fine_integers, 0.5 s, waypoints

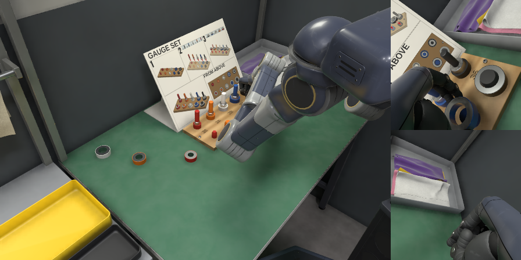R 450 -299 1091, 9 0 -100, 100 -4 9, 0, tips 21 44 80, 17 48 124, 6 43 74, -10 40 66, -22 39 60. L 548 43 904, 2 0 -100, -100 7 -2, 44, tips 16 -15 125, 24 -74 125, 6 -75 125, -10 -43 56, -22 -42 51. Base. Camera -311 602 1602, 71 -27 -65, -36 -93 0
45002,-29883,109147,22217,21315,1034,0,2085,4443,8002,1723,4751,12444,585,4348,7407,-1001,3982,6620,-2203,3879,5975,54790,4263,90354,-21313,22950,-188,4447,1586,-1518,12453,2369,-7434,12547,610,-7496,12546,-1003,-4326,5574,-2203,-4211,5066,0,0,0

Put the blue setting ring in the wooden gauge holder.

45006,-29896,109142,22212,21309,1024,0,2094,4442,8067,1714,4750,12448,583,4348,7398,-1007,4001,6641,-2269,3856,6037,54891,4207,90034,-21263,22901,-115,2956,1723,-4192,11835,2250,-6197,12229,610,-6096,12246,-1034,-4265,5598,-2166,-4212,5057,1,-22,-1
